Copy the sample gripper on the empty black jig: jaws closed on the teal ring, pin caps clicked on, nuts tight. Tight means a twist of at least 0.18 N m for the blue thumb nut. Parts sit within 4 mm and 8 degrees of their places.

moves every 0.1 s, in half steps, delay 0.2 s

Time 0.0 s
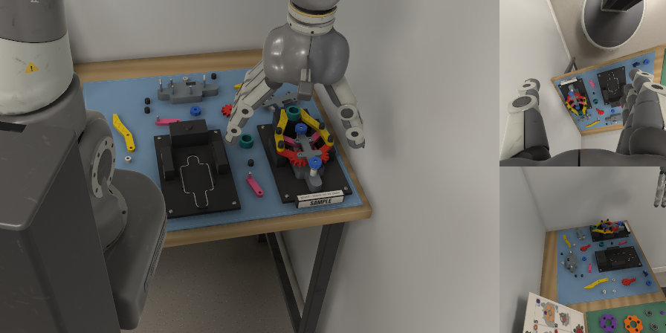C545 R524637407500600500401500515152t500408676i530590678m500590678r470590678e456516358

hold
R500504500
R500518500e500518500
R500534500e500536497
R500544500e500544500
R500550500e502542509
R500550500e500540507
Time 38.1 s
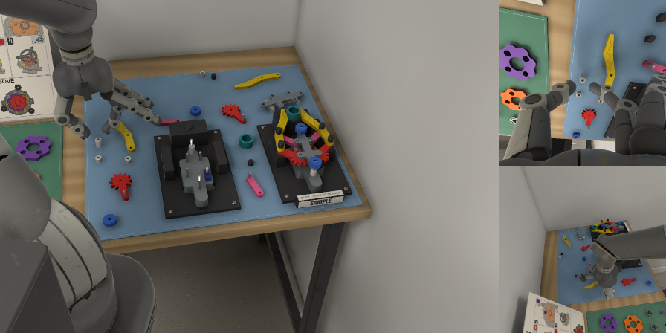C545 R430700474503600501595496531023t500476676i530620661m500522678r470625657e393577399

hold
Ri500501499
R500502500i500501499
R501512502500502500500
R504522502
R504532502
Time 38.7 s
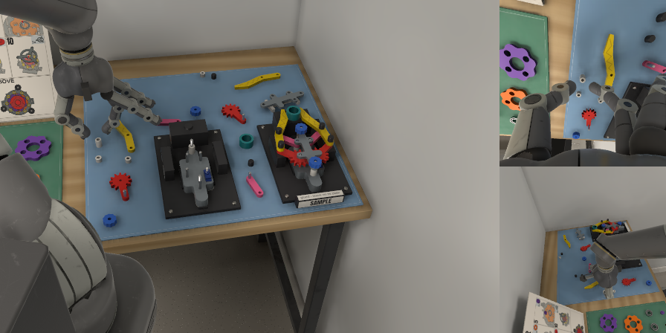C545 R430700474503600501595497531023t500476676i530623658m500522678r470625657e393577399

R503536500
R500524500
R500508500
R500500500
hold
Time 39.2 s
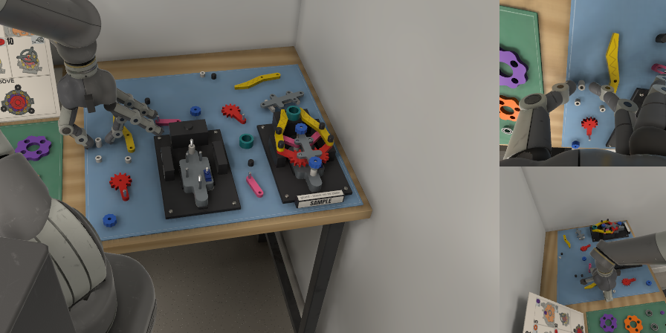C545 R430708475503600500595497531023t500476676i530623658m500522678r470625657e392581402

Rt500503500m500495500
Rt500504500
Rm500494500
Rt500504501m500494500
Rt500504501m500494500
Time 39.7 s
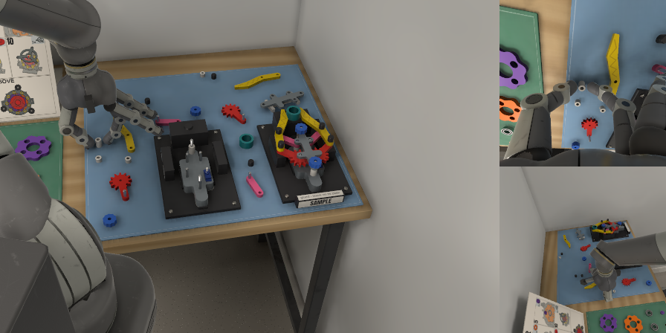C545 R430708475503600501595497531018t500478676i530623658m500518678r470625657e392581402

Rt500505500m500494500
Rt500502499i500501499m500497498
Rt500504498i500499501m500492496r500496503
Rt500507496i500495504m500488494r500493506
Ri500492507m500488495r500493506
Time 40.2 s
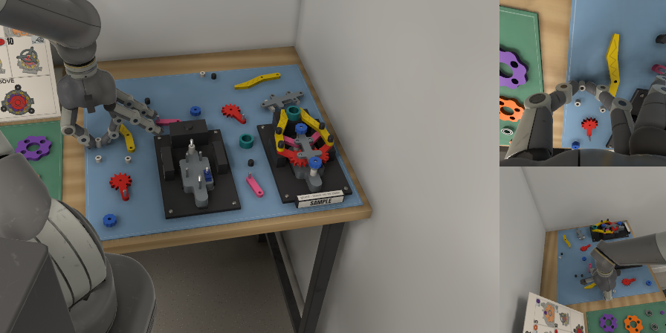C545 R430708475503600501595497531010t500481676i530623659m500514679r470625657e392581402

R500498500t500508497i500492507m500488495r500492506
R500484500i500492506r500492506
R500470500i500493505r500492506e496488485
R502470499r500492505
R502478499i500499500r500492505
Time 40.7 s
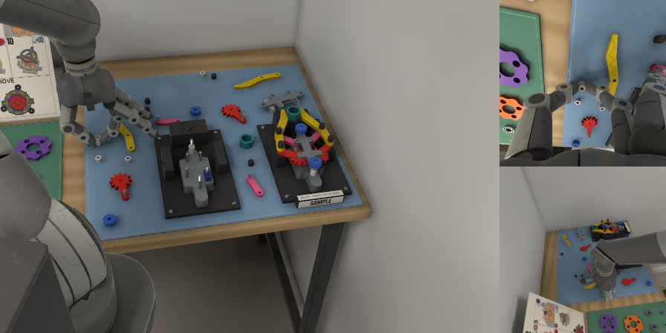C545 R430705475503600501595497531008t500482675i530611668m500513678r470613666e392580402

R500488500i500501499r500492505
Rr500492505
hold
hold
R512484493
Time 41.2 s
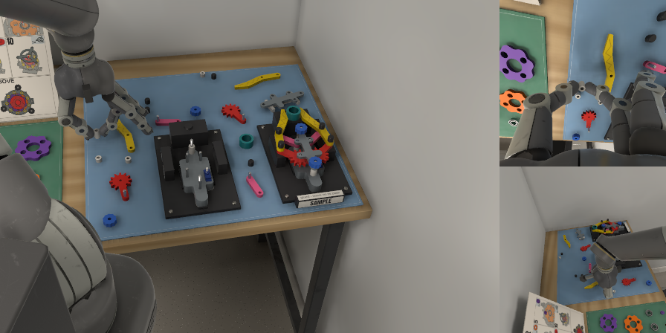C545 R430701475503600501595497531008t500482675i530603673m500513678r470601674e392578400

R528466484
R556446467502502499500
R581438451
R593454441
R601480437500502500500e544462489
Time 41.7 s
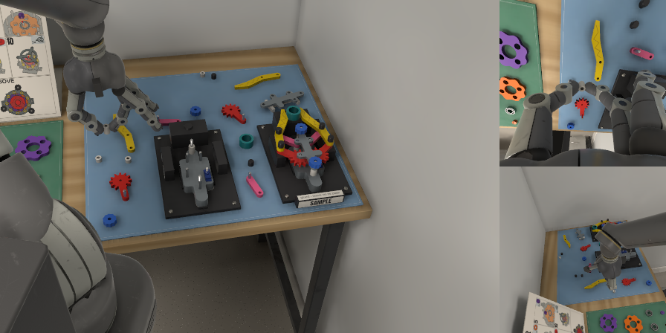C545 R439693469504600502595496530008t500482675i530603673m500513678r470599675e396572396

R600496440
R599500439
R601500437499502498500
R599500439
R590500443499502498500
